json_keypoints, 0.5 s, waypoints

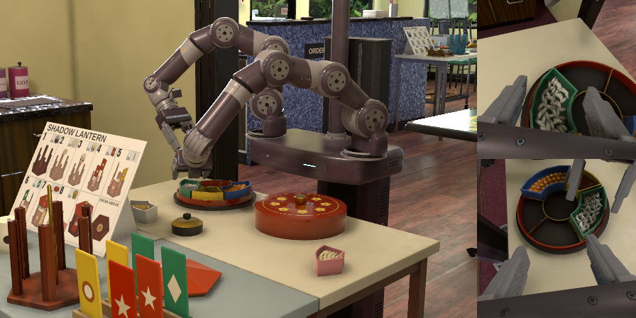R 316 -274 139, 2 69 -72, 100 -2 1, 75. L 395 -171 82, -43 -69 -58, -84 54 -1, 75. Base. Camera 1653 1325 583, -68 -70 -23, -72 70 0
{"right": {"points": [312.9, -357.5, 225.5, 268.1, -273.3, 138.6, 363.1, -275.2, 139.8]}, "left": {"points": [446.6, -88.3, 151.6, 354.7, -145.2, 81.3, 434.4, -196.7, 82.7]}, "base": [0.0, 0.0, 0.000]}

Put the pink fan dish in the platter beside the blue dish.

{"right": {"points": [312.7, -357.5, 225.6, 268.0, -273.4, 138.5, 363.0, -275.3, 139.8]}, "left": {"points": [412.8, -53.8, 197.7, 320.6, -110.7, 127.7, 400.3, -162.3, 128.9]}, "base": [-0.2, 0.2, 0.000]}
